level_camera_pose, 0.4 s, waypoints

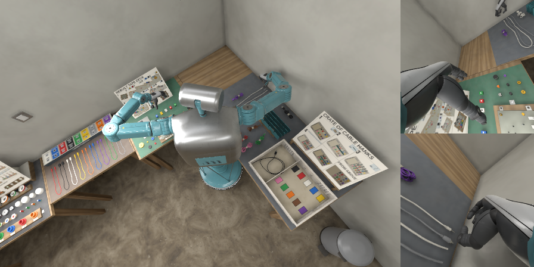R 304 1378 1001, 8 100 4, -44 0 90, 12, tips 18 28 106, 17 66 108, 6 43 74. L -502 1142 755, 0 100 0, -50 0 -86, 96, tips 15 12 123, 21 -106 124, 4 -106 125. Base. Camera 1450, -16 91 38, 98 17 0
R576845500508600504456500590012t500500500i500500500m500500500 L374785439500600500450500414096t500500500i500500500m500500500 B500500500

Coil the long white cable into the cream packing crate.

R576862500508600504455500590008t500502499i500497499m500501500
